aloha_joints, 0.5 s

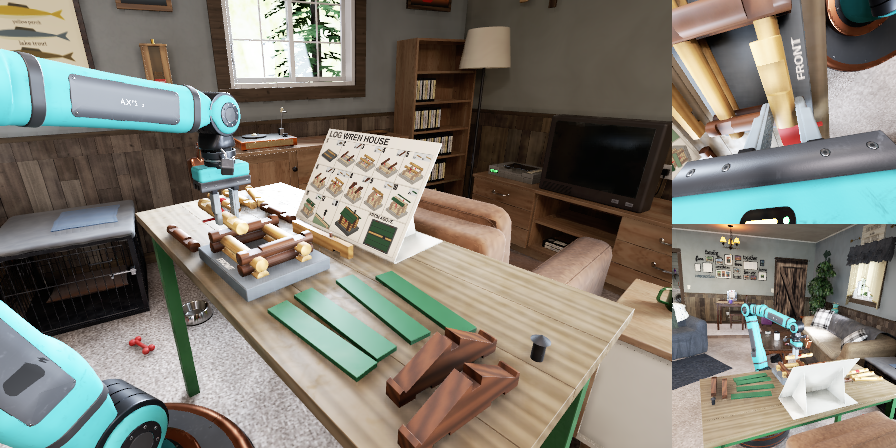R joints -23 -25 125 1 80 -68, 370 135 125, 0 2 -100, -100 -1 0, 28. Camera 77 -614 405, 59 72 -37, 77 -64 -2
[-0.401, -0.440, 2.181, 0.014, 1.396, -1.180, 0.26]

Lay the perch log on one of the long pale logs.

[-0.207, -0.471, 2.225, -0.001, 1.388, -1.365, 0.23]
